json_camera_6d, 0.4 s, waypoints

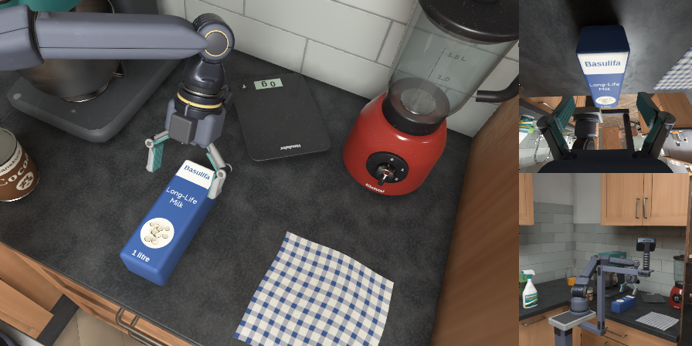R -120 14 628, -26 84 49, 91 38 -18, 96. Camera 1595, 7 -54 -84
{"arm": {"position": [-0.120, 0.014, 0.628], "rotation": [0.332, -0.396, 0.856, 0.908, 0.381, -0.175], "gripper": 0.096}}

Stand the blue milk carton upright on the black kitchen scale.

{"arm": {"position": [-0.123, 0.022, 0.632], "rotation": [0.335, -0.395, 0.856, 0.905, 0.388, -0.175], "gripper": 0.096}}
